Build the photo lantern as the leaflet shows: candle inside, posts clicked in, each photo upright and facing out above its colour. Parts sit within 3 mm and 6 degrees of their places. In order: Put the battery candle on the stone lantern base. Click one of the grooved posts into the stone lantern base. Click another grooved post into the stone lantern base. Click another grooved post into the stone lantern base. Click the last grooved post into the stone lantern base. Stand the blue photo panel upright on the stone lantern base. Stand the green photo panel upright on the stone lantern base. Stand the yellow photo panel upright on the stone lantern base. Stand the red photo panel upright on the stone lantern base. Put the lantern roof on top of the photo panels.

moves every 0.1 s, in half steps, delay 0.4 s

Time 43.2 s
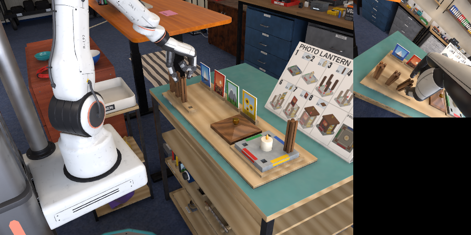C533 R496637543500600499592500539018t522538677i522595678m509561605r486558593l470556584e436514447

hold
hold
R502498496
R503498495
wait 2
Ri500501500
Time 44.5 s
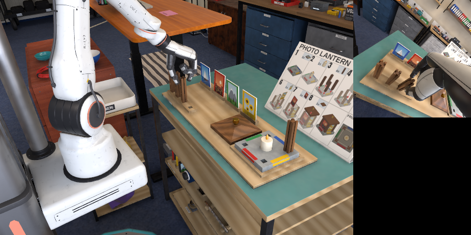C533 R496639543500600500592500539013t522542677i522593678m509561605r486558593l470556584e436514447

Rt500504500i500495500
Rt499504500i500495500
Rt500502499i500497499
Rt501510497i502491497m500501497r500500497l500500498
Rt502517494i503484494m500499495r500500496l500500496
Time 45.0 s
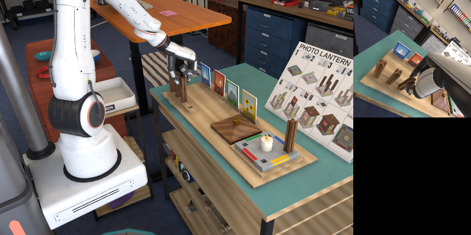C533 R496640543500600500592500539006t522547677i522588678m509561605r486558593l470556584e436514447

Rt502519494i503482494m500500495r500500496l501501496
Rt501519494i502482494m500500495r500500496l501501496
R502494496m500500495r499500496l501501497
R502478496t502519494m500500496r499501496l500501497
R501460494m500500496r500501496l500501497
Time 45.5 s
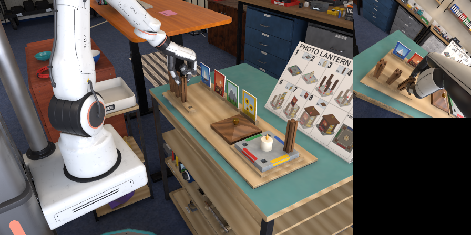C533 R496640543500600500592500539003t522548676i523586678m509561601r486557590l470556581e436514447

R511448476m500500496r500501496l500501497
R525448452m500500496r500501496l500501497
R544464419m500501496l500501497
R558486395r500502498
R566496383m500502498r499502498
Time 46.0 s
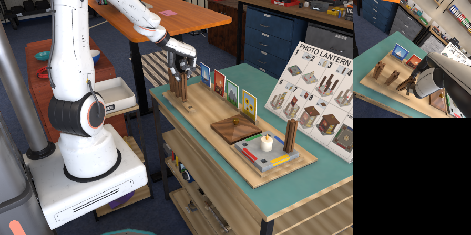C533 R497633541500600500592500539004t522548676i522586678m510562594r486558583l469558575e435513442

R567496381499502497500
R564494382
R563494384
R563496384
R562496386
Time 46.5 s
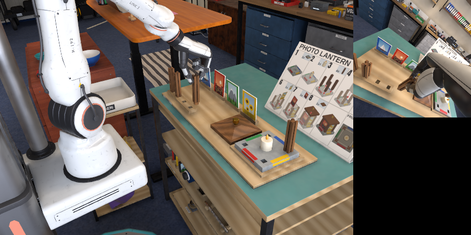C533 R512628514500600501592499539005t522549676i522586678m510564590r486560580l469559573e430510425

R558496395
R553494406
R548494412
R547496414499500497500
R548498412
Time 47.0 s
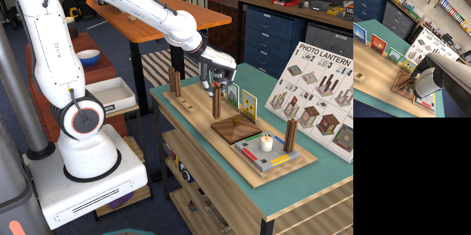C533 R529627483501600502592499539005t522549676i522586678m510564590r485560580l469559572e424510419

R552498407
R555496402
R556496398
R558498395
R552504403
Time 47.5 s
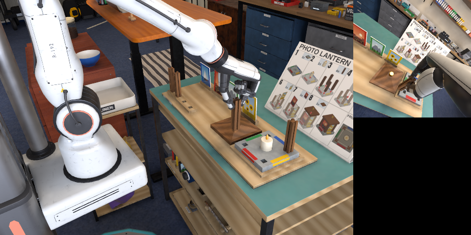C533 R542626459501600502592498538005t522549676i522586678m510564590r485560580l469559572e426509420

R535520435497500496500
R519530465
R506526487
R501514498
hold
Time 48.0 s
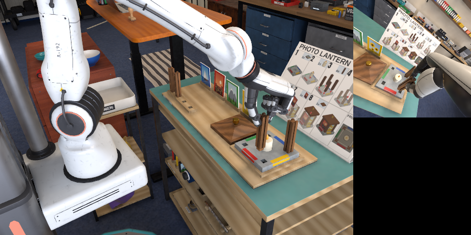C533 R556627434502600502592497539005t522549676i522586678m510564590r485560580l469559572e438510420

R497500501
hold
hold
hold
hold
